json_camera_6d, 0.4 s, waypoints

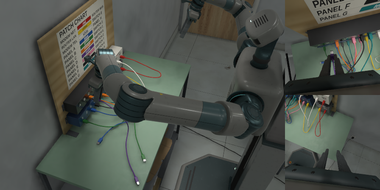R 237 -365 1576, -33 68 65, 9 -66 74, 34. L -214 17 1254, -24 65 72, 42 -60 68, 14. Base. Camera 1054, 2 -74 -67
{"right": {"position": [0.237, -0.365, 1.576], "rotation": [-0.942, -0.299, -0.156, 0.088, -0.665, 0.742], "gripper": 0.034}, "left": {"position": [-0.214, 0.017, 1.254], "rotation": [-0.876, -0.465, 0.129, 0.420, -0.603, 0.678], "gripper": 0.014}, "base": [0.000, 0.000, 0.000]}

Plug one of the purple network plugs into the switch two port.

{"right": {"position": [0.237, -0.365, 1.576], "rotation": [-0.942, -0.299, -0.156, 0.088, -0.664, 0.742], "gripper": 0.034}, "left": {"position": [-0.236, 0.075, 1.309], "rotation": [-0.909, -0.410, 0.069, 0.337, -0.630, 0.700], "gripper": 0.000}, "base": [0.000, 0.000, 0.000]}
